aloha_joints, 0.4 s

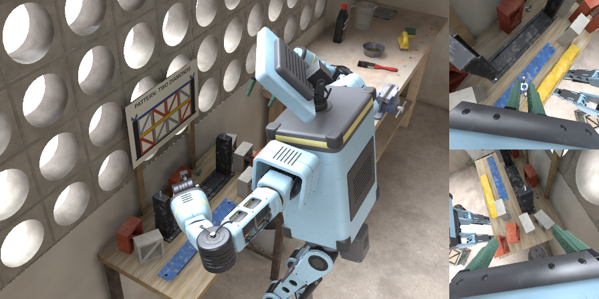R joints 60 67 -28 116 -73 88 -37, 401 -284 314, 10 57 -82, 99 -17 0, 110. L joints 13 90 -14 133 -85 53 -23, 336 303 189, 20 -46 -86, -88 -48 5, 15. Torso joints 493. Base. Camera -417 1314 1453, 41 -67 -62, -85 -53 1
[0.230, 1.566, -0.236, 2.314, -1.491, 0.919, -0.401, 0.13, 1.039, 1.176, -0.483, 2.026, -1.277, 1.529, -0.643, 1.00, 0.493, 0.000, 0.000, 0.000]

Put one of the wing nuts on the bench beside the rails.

[0.177, 1.770, -0.406, 2.280, -1.287, 0.675, -0.758, 0.01, 1.041, 1.177, -0.490, 2.028, -1.280, 1.526, -0.644, 1.00, 0.494, 0.000, 0.000, 0.000]
